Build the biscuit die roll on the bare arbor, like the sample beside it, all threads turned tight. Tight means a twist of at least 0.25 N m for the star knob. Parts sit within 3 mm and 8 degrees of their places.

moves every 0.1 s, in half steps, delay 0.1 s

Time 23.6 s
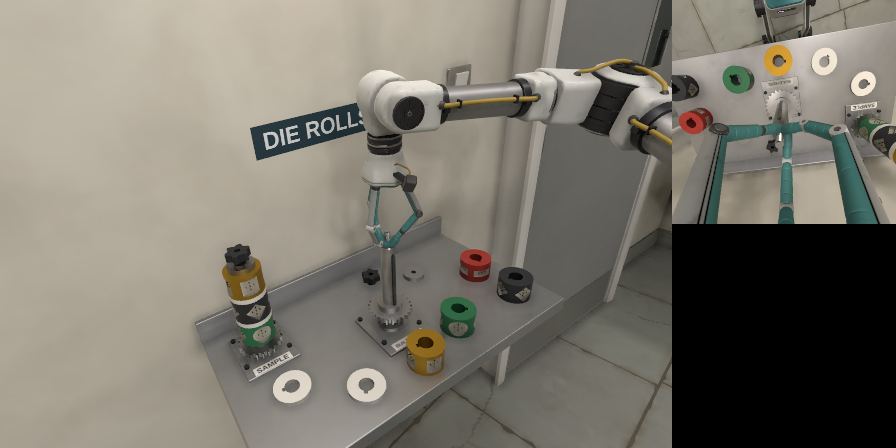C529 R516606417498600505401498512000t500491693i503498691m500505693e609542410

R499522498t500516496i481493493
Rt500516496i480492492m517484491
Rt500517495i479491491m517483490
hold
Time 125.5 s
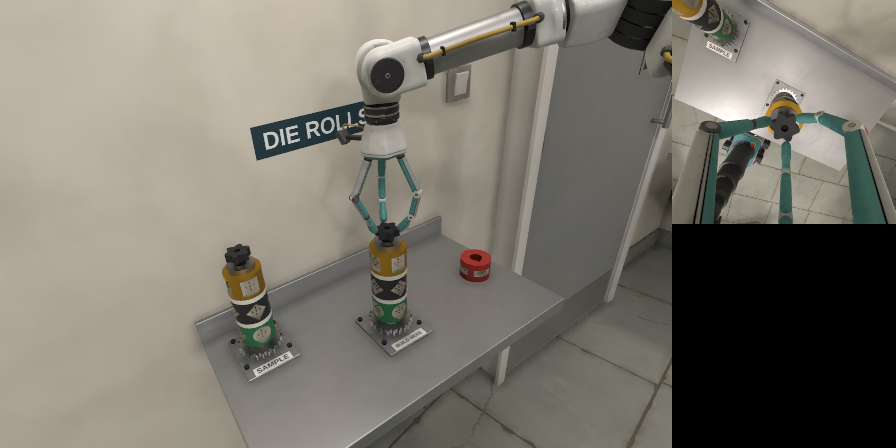C529 R517593418500600501588500548043t500472699i528512699m479516699e605506393

R530422467520470517500t500488500i509508500m486505500
R539438456526466518500t500484501i512510500m483507501
R545450448527464519500t500482501i514511500m483508501
R551460443527462516500t500482500i515510500m483508500
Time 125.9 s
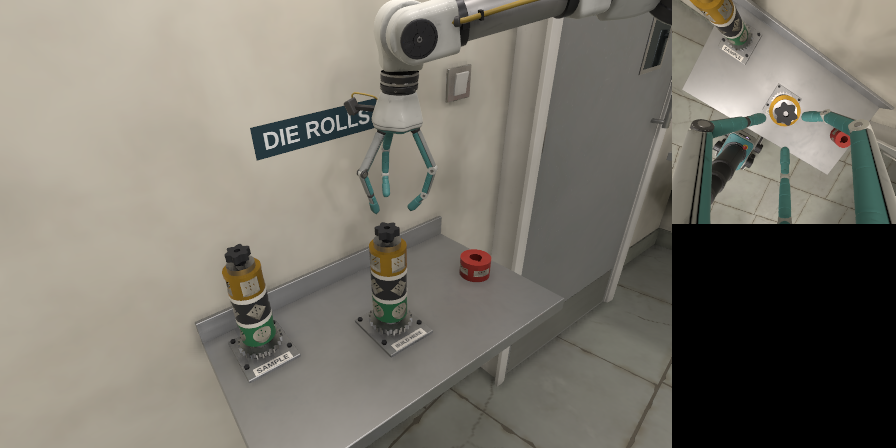C529 R520580415491599509580502560068t500459699i536519699m467521699e616500389

R551466443527464514500t500485500i513508500m486507500
R547472447522472510500i508505500e591498478
R539478454516482507500
R525486468508490504500
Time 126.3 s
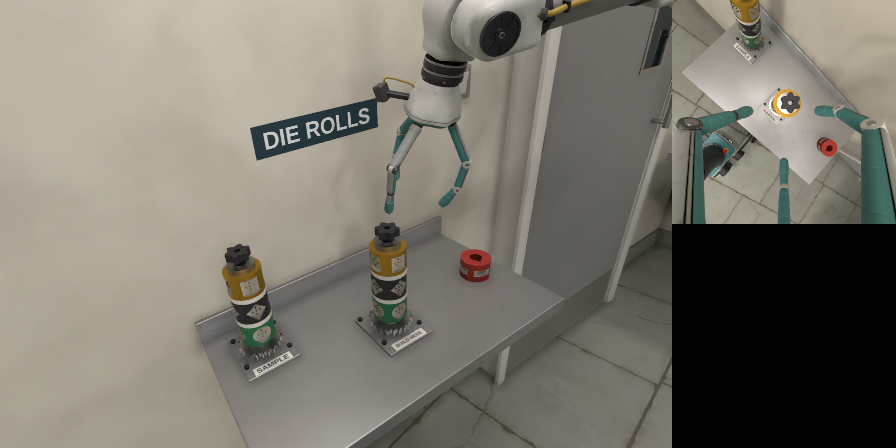C529 R528574407480596521567498574108t500439699i553530699m448530700e633499386

hold
hold
hold
hold
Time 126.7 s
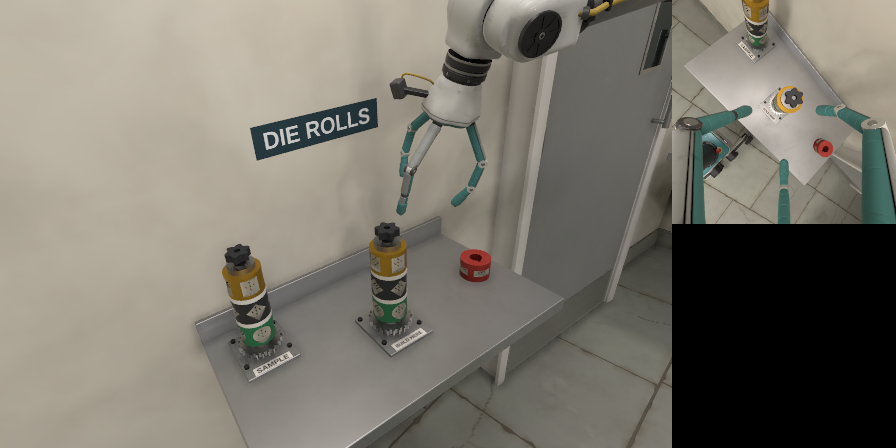C529 R531573404477594524564496577109t500439700i553531699m448530700e638498384

R487504509499494496500t500503500i497499500m502499500
R471510525495488491500t500508500i493496500m507496500
R457518539491478484500t500512500i489494500m510494500
R449522548488468476500t500512500i490494500m510494500
